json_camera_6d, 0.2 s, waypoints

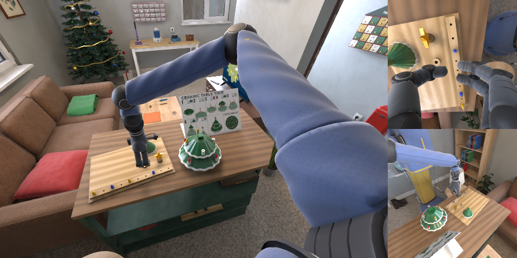R -245 155 817, 1 76 65, 19 63 -75, 18, tips 0 -21 159, 15 19 160, -15 20 160. Camera 784, 0 -76 -65
{"arm": {"position": [-0.245, 0.155, 0.817], "rotation": [0.981, -0.128, 0.143, 0.192, 0.633, -0.750], "gripper": 0.018, "thumb": [0.000, -0.021, 0.159], "index": [0.015, 0.019, 0.160], "middle": [-0.015, 0.020, 0.160]}}

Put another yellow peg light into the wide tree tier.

{"arm": {"position": [-0.323, 0.212, 0.808], "rotation": [0.958, -0.188, 0.215, 0.285, 0.617, -0.733], "gripper": 0.018, "thumb": [0.000, -0.021, 0.159], "index": [0.015, 0.019, 0.160], "middle": [-0.015, 0.020, 0.160]}}
